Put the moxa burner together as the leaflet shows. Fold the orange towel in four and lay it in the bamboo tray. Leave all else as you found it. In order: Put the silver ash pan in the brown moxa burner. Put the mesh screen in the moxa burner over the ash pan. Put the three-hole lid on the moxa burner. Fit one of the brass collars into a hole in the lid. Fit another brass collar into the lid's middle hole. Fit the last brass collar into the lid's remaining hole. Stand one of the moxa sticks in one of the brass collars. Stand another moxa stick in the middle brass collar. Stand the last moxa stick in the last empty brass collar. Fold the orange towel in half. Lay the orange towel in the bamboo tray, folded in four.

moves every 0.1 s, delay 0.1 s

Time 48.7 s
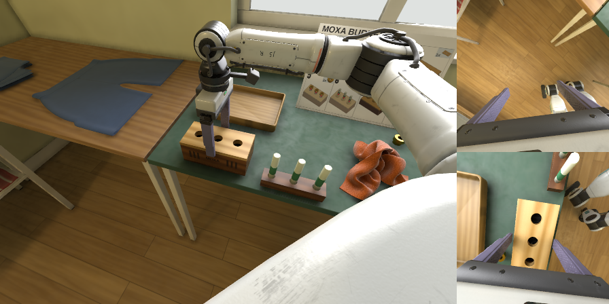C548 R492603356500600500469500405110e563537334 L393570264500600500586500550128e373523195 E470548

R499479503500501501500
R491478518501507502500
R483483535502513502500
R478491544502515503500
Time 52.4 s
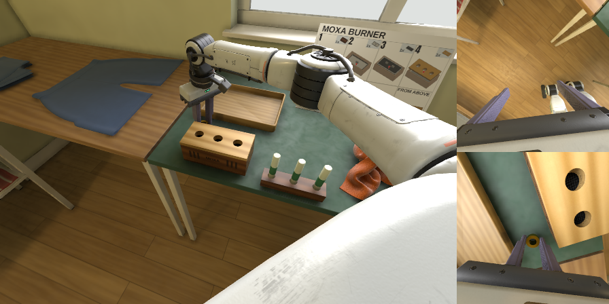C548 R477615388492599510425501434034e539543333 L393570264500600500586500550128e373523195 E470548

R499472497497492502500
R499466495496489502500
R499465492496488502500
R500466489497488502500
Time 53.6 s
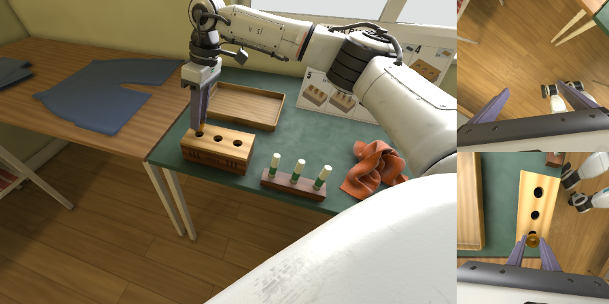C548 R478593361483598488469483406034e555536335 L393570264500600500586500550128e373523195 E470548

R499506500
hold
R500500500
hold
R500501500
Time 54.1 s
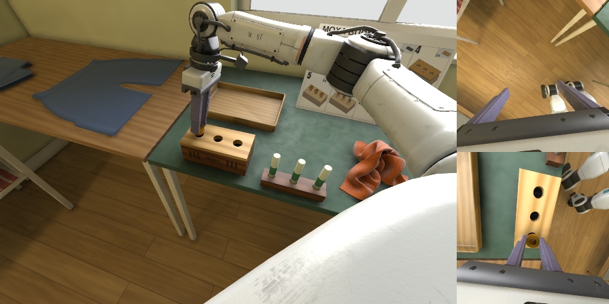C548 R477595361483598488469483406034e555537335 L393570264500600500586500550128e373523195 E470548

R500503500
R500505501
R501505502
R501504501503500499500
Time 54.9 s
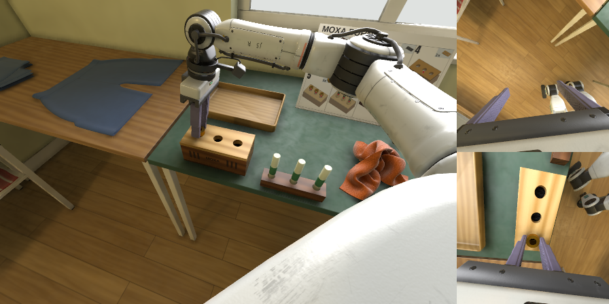C548 R477599361486599500469495405034e556538335 L393570264500600500586500550128e373523195 E470548

R499503499
R500502500
hold
hold
R500501500500500500520
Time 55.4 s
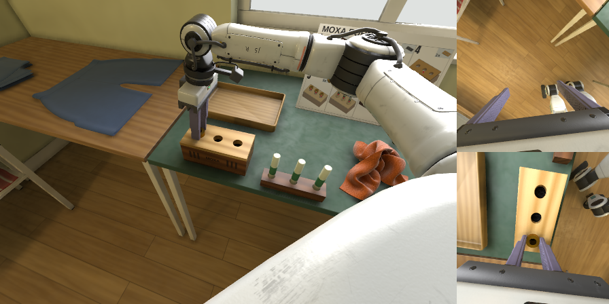C548 R477600361488599504469500405034e556537335 L393570264500600500586500550128e373523195 E470548

hold
hold
hold
hold
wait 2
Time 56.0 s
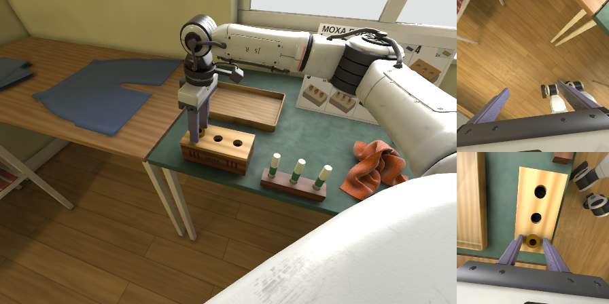C548 R477600361488599504469500405054e556538335 L393570264500600500586500550128e373523195 E470548

hold
R500499500
R500497500
R500491500
R500483500
R512482501500498499500
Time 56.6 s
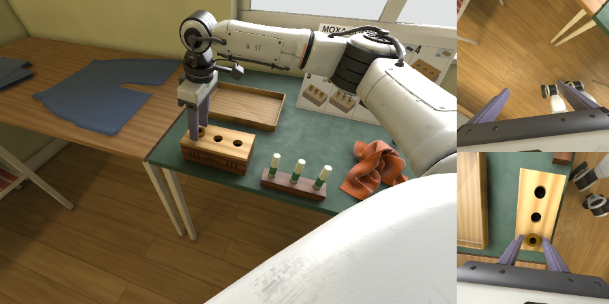C548 R477598361488599504469500405054e556537335 L393570264500600500586500550128e373523195 E470548

R534487502500495498500
R549492503500494498500
R554494503500493498500
R553495503500492498500
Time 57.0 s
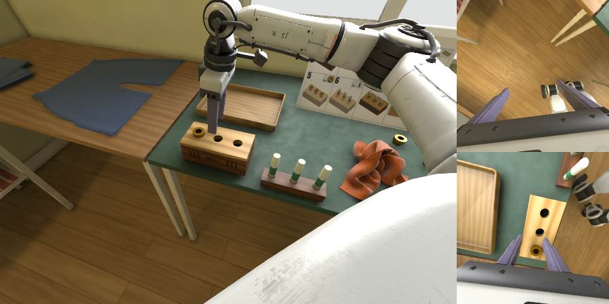C548 R493592362490599504476501403054e567534334 L393570264500600500586500550128e373523195 E470548

R553496503500493497500
R553497503499493497500
R553498503499493497500
R554498503500493497500
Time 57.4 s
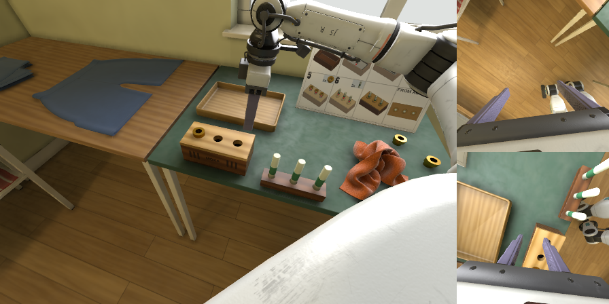C548 R517590363493600503487502401054e585534328 L393570264500600500586500550128e373523195 E470548

R554499503500493497500
R553499503500493497500
R553500503500493497500
R553500504500493497500
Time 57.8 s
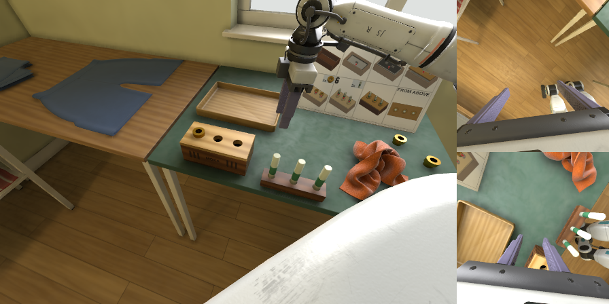C548 R540589365496600503498503400054e600534319 L393570264500600500586500550128e373523195 E470548

R553500504500493497500
R553499503500493497500
R553499503500493497500
R553500504500493497500
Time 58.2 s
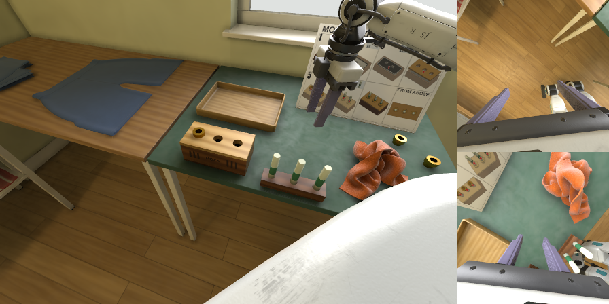C548 R561589366500600503508503400054e611534310 L393570264500600500586500550128e373523195 E470548

R554500504500493497500
R554500503500492497500
R553500503500492497500
R553500503500493498500
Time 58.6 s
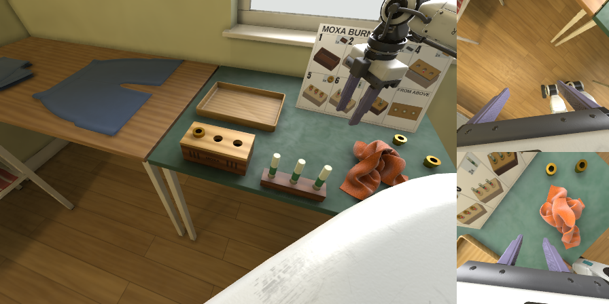C548 R585589368503600503519502402054e618534301 L393570264500600500586500550128e373523195 E470548

R553501504501493497500
R553502504501493497500
R553502504500493497500
R553503503500493497500e503503494
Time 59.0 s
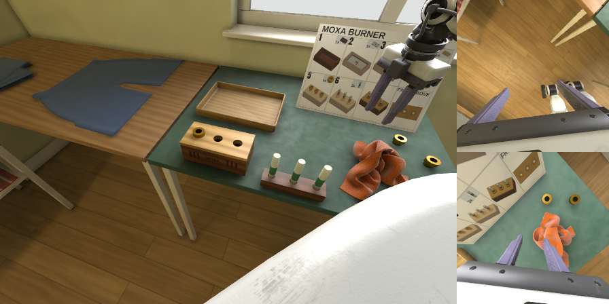C548 R608590369506600504530502405054e622533294 L393570264500600500586500550128e373523195 E470548

R553504503501492497500
R553505504501492497500
R553507504500493497500
R540518503500495497500
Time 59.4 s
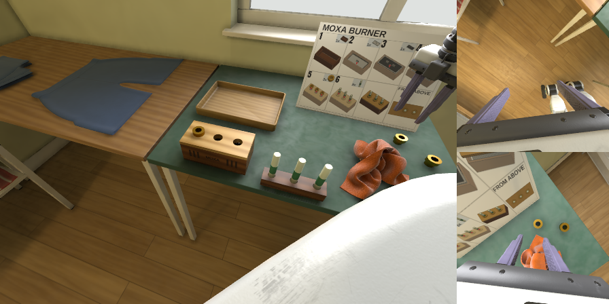C548 R635591371509599505542501409054e623533293 L393569264500600500586500550128e373523195 E470548

R518535502501497498500
R503542501
R500538500
R499526500
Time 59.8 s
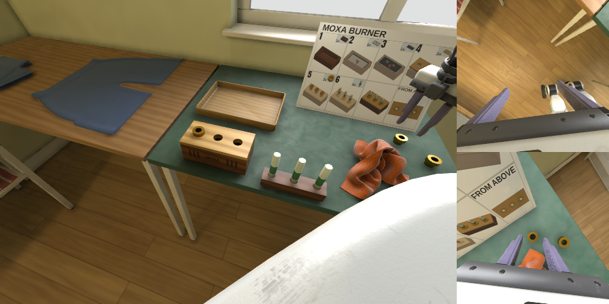C548 R643605371511599506545500411054e623533294 L393569264500600500586500550128e373523195 E470548

R499512500
hold
hold
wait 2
R501510500e498496504 Le500495500
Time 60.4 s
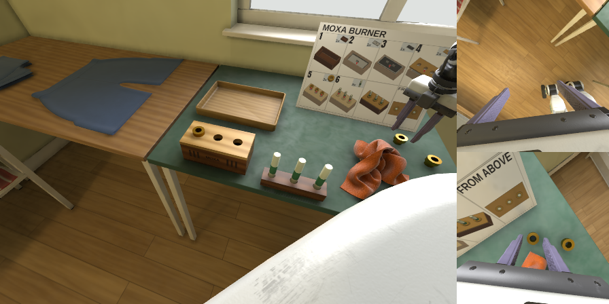C548 R643610371511599506545500411054e622533294 L393569264500600500586500550128e373523195 E470548

R501519501
R501515501
R501505500500501500500
hold
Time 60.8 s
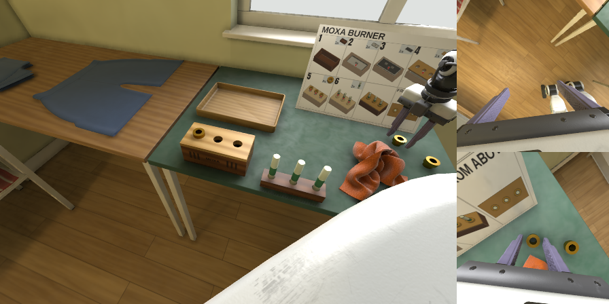C548 R643617372511599506545500411054e621534296 L393571264500600500586500550128e373523194 E470548

R499499500500500500500
R500500500500500500473
R500500500
hold
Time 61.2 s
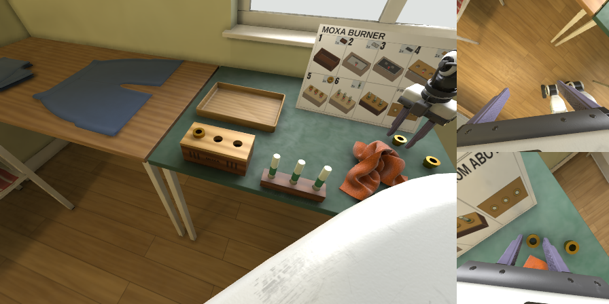C548 R643617372511599506544500410054e621534296 L393571264500600500586500550128e373523194 E470548

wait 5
R500500500500500500490
hold
hold
R500498500
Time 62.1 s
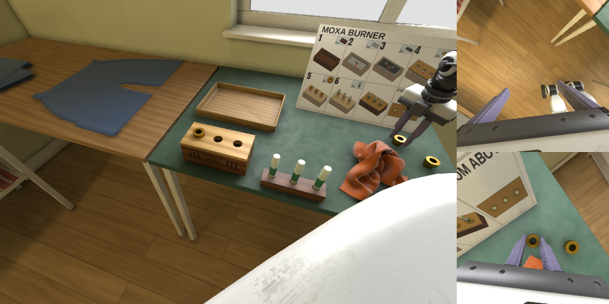C548 R643617372511599506544500410035e621534296 L393571264500600500586500550128e373523195 E470548

R500495500
R500491500
R499485500
R496469499499500500500
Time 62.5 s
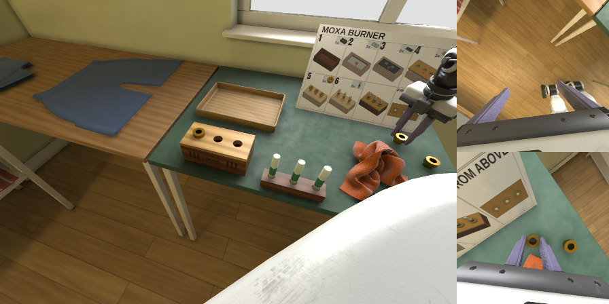C548 R643615372511599506544500410035e622534295 L393571264500600500586500550128e373523194 E470548

R493454499
R492447499498500499500
R489450498
R473467497498499499500
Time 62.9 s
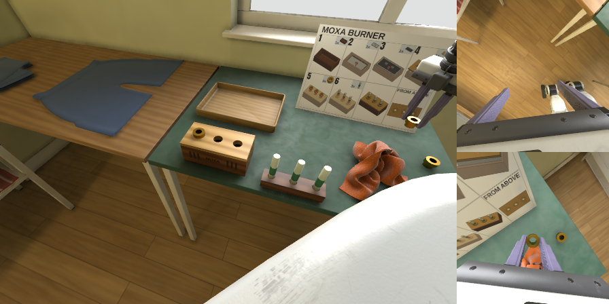C548 R640597371512599505544499410035e622532294 L393571264500600500586500550128e373523195 E470548

R456484496
R448493495498500499500
R448496495
R448497495498500501500
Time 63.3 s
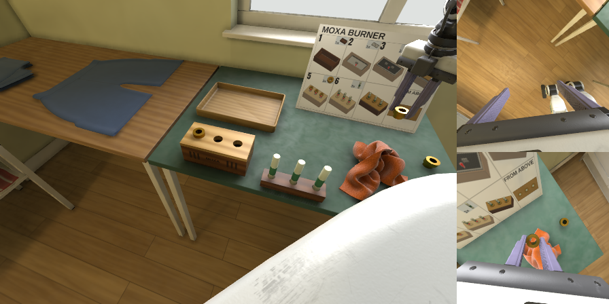C548 R621587369514599503545496411035e623532294 L393571264500600500586500550128e373523195 E470548

R447498495498500500500
R447499495498500500500
R448500495498500500500
R448500495498500500500
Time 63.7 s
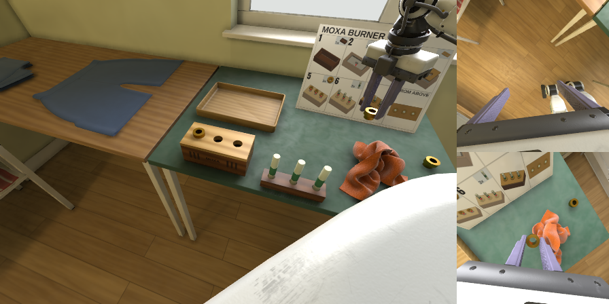C548 R601586367514599501545494411035e620533299 L393571264500600500586500550128e373523195 E470548

R448501495498500500500
R448501495498500500500e483503523
R449501495e481501524
R448501495499500500500
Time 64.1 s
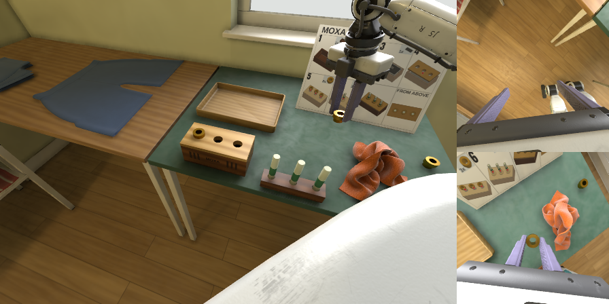C548 R578587365515599498544491411035e613535308 L393571264500600500586500550128e373523194 E470548

R448502495498500500500
R448502495
R449502495499500500500
R449502495499500499500e467495523
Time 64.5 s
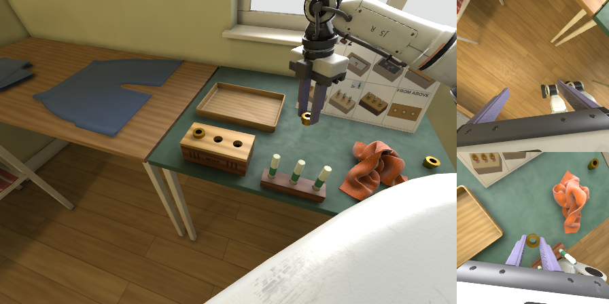C548 R552587362516599496544489411035e601537319 L393571264500600500586500550128e373523194 E470548

R448502495498500499500e466487521
R448502495e464483518 Le500499500
R448503495499500500500e461481516
R449503496499500500500e459488514
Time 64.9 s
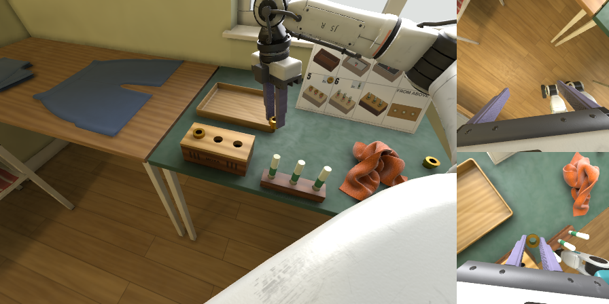C548 R529589360518598493544486411035e585533328 L393571264500600500586500550128e373523195 E470548

R449504496
R449506495499500500500
R449506495498499500500
R451507495
